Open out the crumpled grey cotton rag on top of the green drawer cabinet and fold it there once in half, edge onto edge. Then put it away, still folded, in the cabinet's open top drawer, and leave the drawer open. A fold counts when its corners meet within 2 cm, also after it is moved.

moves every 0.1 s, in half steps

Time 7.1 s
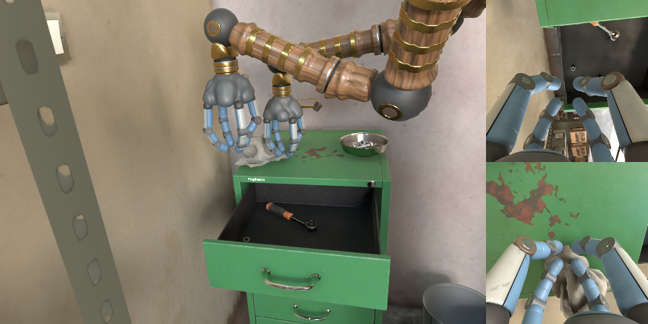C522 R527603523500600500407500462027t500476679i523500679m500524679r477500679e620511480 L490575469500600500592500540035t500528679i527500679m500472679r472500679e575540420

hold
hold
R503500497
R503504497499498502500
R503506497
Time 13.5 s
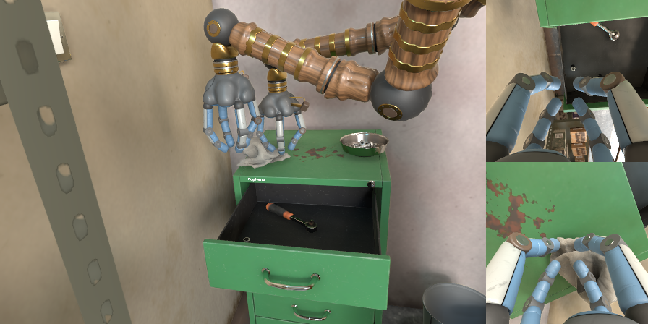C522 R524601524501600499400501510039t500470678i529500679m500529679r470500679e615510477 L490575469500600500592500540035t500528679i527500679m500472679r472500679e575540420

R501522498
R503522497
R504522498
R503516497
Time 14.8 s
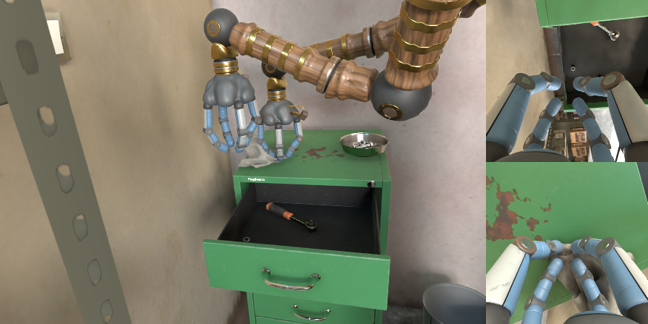C522 R523606524500600500400500510026t500477679i522500679m500522679r478500679e612510475 L490575469500600500592500540035t500528679i527500679m500472679r472500679e575540420

Rt500505500i494500500m500495500r504500501
Rt500506499i494500499m500495500r505500500
Rt500506499i494500499m500495500r505500500
Rt500505500i494500499m500494500r505500500
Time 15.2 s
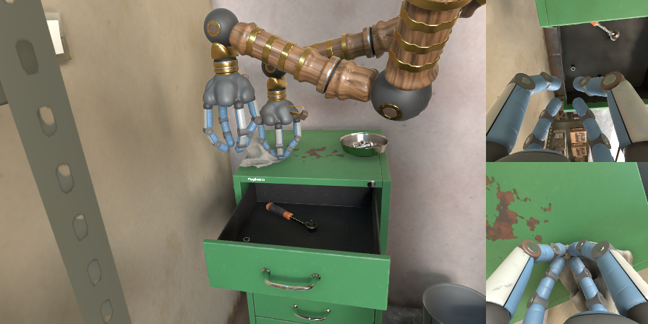C522 R523606524500600500400500510015t500483679i517500679m500518679r482500679e612510475 L490575469500600500592500540035t500528679i527500679m500472679r472500679e575540420

Rt500505500i494500500m500494500r505500500
Rt500505500i494501500m500497500r505501500
Rt500506500i493501499m500499499r506501500
Rt500507499r502501499
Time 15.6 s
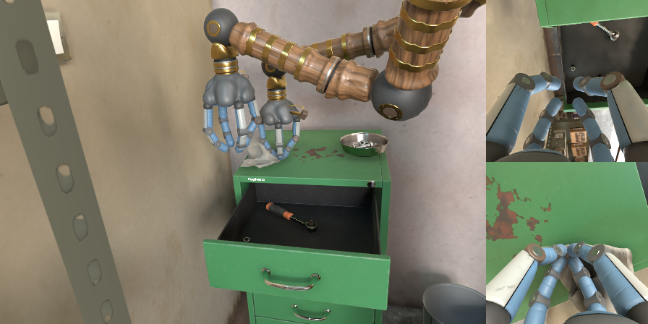C522 R523606524500600500400500510009t500487681i514500681m500516680r486500680e612510475 L490575469500600500592500540035t500528679i527500679m500472679r472500679e575540420

Rt500504498i493500497m500495498r504500498
R505508494t500510494i483499491m500484493r514500492
Rt500516490i475499485m500476487r523499487
Rt500519488i471499481m501473483r527500483
hold
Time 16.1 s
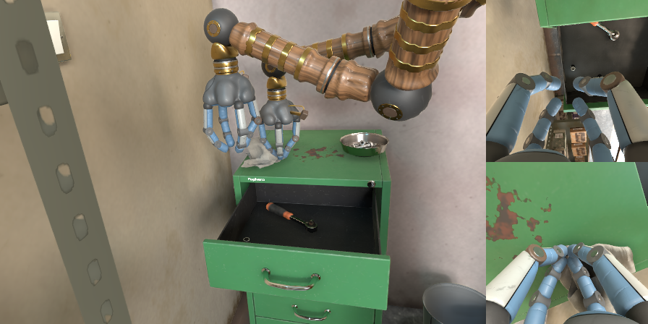C522 R523606524500600500400500510006t500488680i512501681m500514679r487500679e612510475 L490575469500600500592500540035t500528679i527500679m500472679r472500679e575540420

Rm500474484
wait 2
R507488495
R508470494e514494514
R507462495i478500485
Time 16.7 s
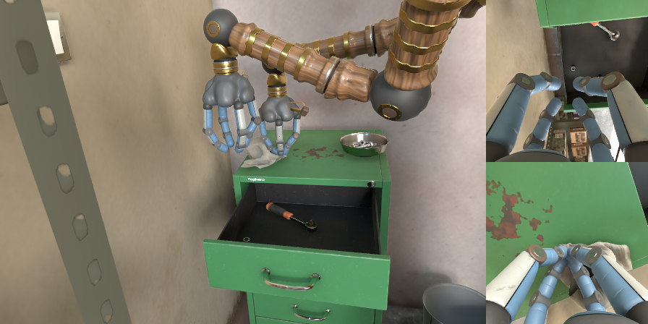C522 R524602524500600500400500510003t500490679i507501678m501513679r487500679e615510477 L490575469500600500592500540035t500528679i527500679m500472679r472500679e575540420

R507464498
R507480495
hold
R503498497
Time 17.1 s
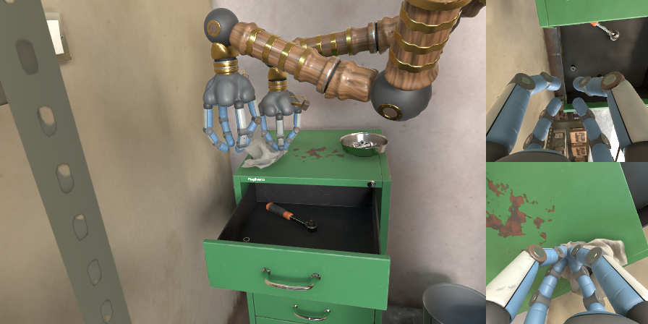C522 R524599523500600500400500510003t500490679i507501678m500513679r487500679e617510479 L490575469500600500592500540035t500528679i527500679m500472679r472500679e575540420

hold
R503494500
R502472501501496498500
R499448502501492498500
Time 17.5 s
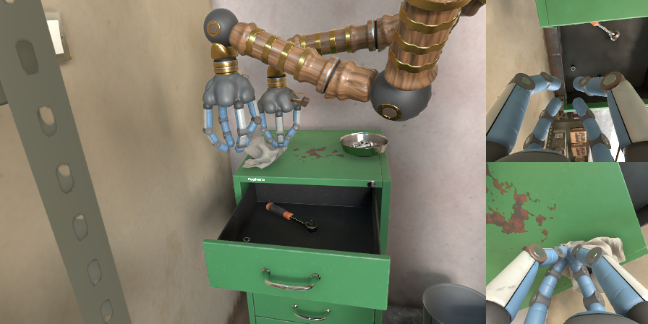C522 R524595524501600500400501508003t500490679i507501678m500513679r487500679e617509479 L490575469500600500592500540035t500528679i527500679m500472679r472500679e575540420

R496426505502490501500
R496414507500488500500
R497408510500486500500
R495408509500486500500e493454520
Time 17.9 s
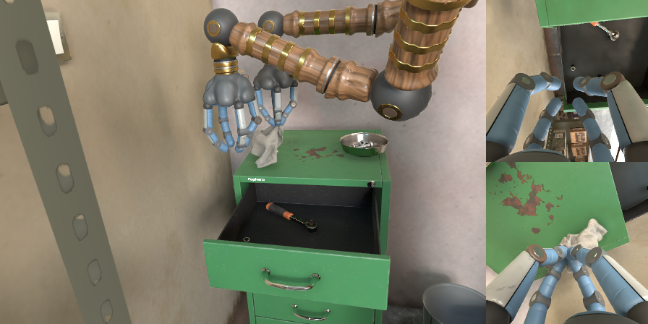C522 R523579526500600501400500499003t500490679i507501678m500513679r487500679e619504484 L490575469500600500592500540035t500528679i527500679m500472679r472500679e575540420

R497408513498488499500e491446521
R500408518498492499500
R502410523
R504412527
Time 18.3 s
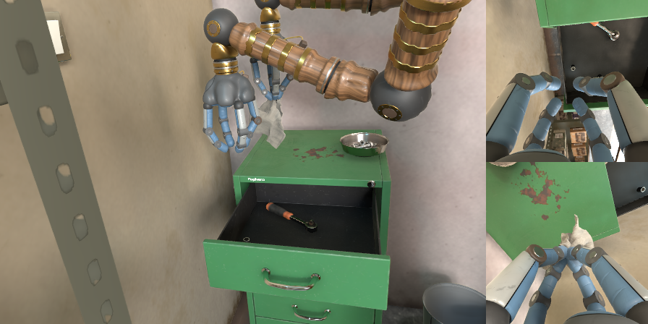C522 R522556531500600500400500493003t500490679i507501678m500513679r487500679e618494489 L490575469500600500592500540035t500528679i527500679m500472679r472500679e575541421

R504412529
R506412531
R507418529
R505428525
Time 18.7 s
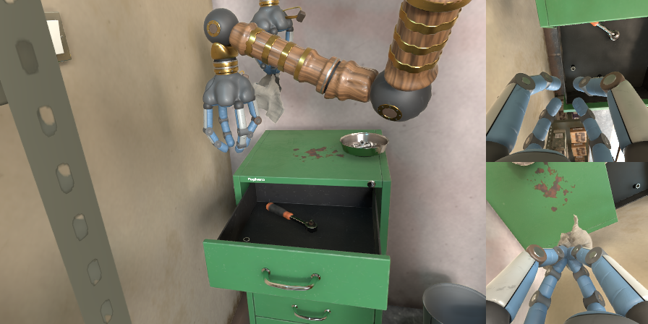C522 R523538538500600500400500493003t500490679i507501678m500513679r487500679e616483491 L490575469500600500592500540035t500528679i527500679m500472679r472500679e575541420

R503446518
R504462511
R505482504
hold
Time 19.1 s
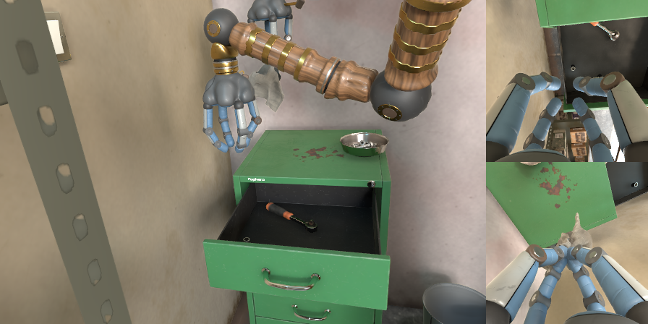C522 R523531541501600500400501493003t500490679i507501678m500513679r487500679e614477492 L490575469500600500592500540035t500528679i527500679m500472679r472500679e575541420

R503500497
hold
hold
hold
